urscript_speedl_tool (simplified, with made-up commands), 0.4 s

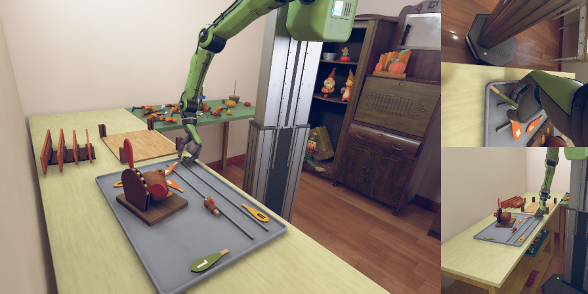R -129 455 990, -49 78 -39, 87 43 -23, 22, tips 15 28 124, 24 66 125, 6 65 125, -10 40 66. Base. Camera 495, 2 37 93, 100 -6 0

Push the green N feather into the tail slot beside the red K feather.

speedl(in_tool([0.001, 0.003, 0.009, 0.02, -0.02, -0.01]), a=5)
rq_move(225)
set_thumb([0.000, 0.006, 0.000])
set_index([0.000, -0.011, 0.000])
set_middle([0.000, -0.012, 0.001])
set_ring([0.000, 0.000, 0.000])
set_base([0.000, 0.000, 0.000])
